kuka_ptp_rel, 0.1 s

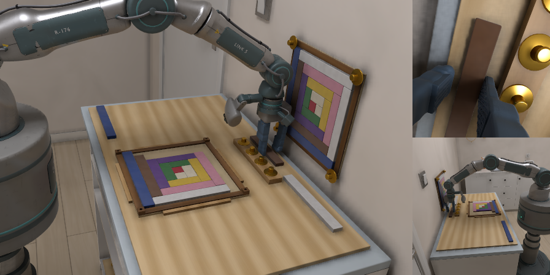R joints 7 68 54 0 58 -97, 759 -94 826, 1 0 -100, -100 1 -1, 34. Torso joints 200. Base. Camera 172 -997 1446, 35 80 -49, 93 -37 6

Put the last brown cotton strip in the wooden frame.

PTP_REL {A1 0.00, A2 0.07, A3 -0.04, A4 0.00, A5 -0.03, A6 0.00}
